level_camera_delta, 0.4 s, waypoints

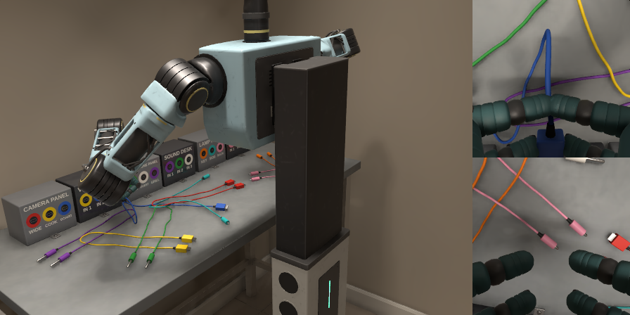R 68 501 1597, 0 100 0, -42 0 -91, 24, tips 19 -20 109, 19 20 109, -19 20 109, -19 -20 109. L -368 564 1251, 1 100 0, -67 0 -74, 0, tips 19 4 107, 19 -5 107, -19 -15 106, -19 15 108. Base. Camera 641, -1 33 94, 100 4 0

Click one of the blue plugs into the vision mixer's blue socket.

R500500500500500500501t500500500i500500500m500500500r500500500 L481522511500495501500t500486487i500520477m500521482r500478477 B500500500
